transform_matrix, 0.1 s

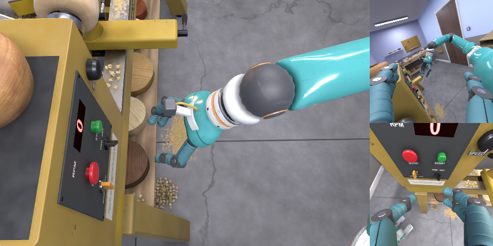R 452 -191 1139, 54 41 -74, 66 -74 7, 52, tips 0 -39 146, 12 30 147, -12 30 147. L 288 130 1312, 12 -99 -7, -90 -8 -43, 126, tips 0 75 145, 12 -74 147, -12 -74 147. Camera 279 -64 1698, 25 -29 -92, -80 -60 -3
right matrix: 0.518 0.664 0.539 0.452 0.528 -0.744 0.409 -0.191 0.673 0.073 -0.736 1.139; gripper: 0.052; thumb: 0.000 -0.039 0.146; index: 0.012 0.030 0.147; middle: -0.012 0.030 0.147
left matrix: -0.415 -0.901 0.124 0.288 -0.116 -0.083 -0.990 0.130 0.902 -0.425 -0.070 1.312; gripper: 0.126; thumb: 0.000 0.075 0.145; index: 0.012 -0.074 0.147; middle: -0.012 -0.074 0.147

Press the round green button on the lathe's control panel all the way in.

right matrix: 0.539 0.645 0.541 0.472 0.485 -0.763 0.426 -0.175 0.688 0.033 -0.725 1.129; gripper: 0.042; thumb: 0.000 -0.035 0.145; index: 0.012 0.025 0.146; middle: -0.012 0.025 0.146
left matrix: -0.415 -0.901 0.124 0.288 -0.115 -0.083 -0.990 0.130 0.902 -0.425 -0.070 1.312
